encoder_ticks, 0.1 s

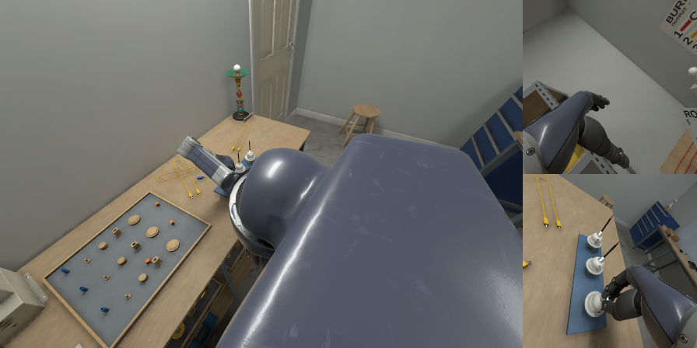R joints 53 45 -37 59 -11 -106 99, 415 -576 103, 0 0 -100, -62 -79 0, 2, tips 15 38 124, 23 52 125, 5 56 126, -10 42 56, -22 42 51. L joints 82 28 -72 134 -39 -82 33, 398 457 392, 34 71 -62, -45 -46 -77, 96, tips 15 12 123, 21 -106 124, 4 -106 125, -13 -107 122, -28 -104 102. Torso joints 609. Base. Head -70 46. Camera 61 -77 721, 23 -65 -72, -94 -34 0
2647,2563,1629,2720,1921,845,3176,2,15,38,124,23,52,125,5,56,126,-10,42,56,-22,42,51,2979,2362,1223,3577,1600,1114,2428,96,15,12,123,21,-106,124,4,-106,125,-13,-107,122,-28,-104,102,609,0,0,2048,1251,2573

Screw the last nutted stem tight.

2783,2479,1525,2896,1939,978,2911,8,15,34,124,23,56,125,5,60,126,-10,42,56,-21,42,50,2980,2361,1222,3578,1600,1115,2427,96,15,12,123,21,-106,124,4,-106,125,-13,-107,122,-28,-104,102,609,0,0,2048,1251,2573
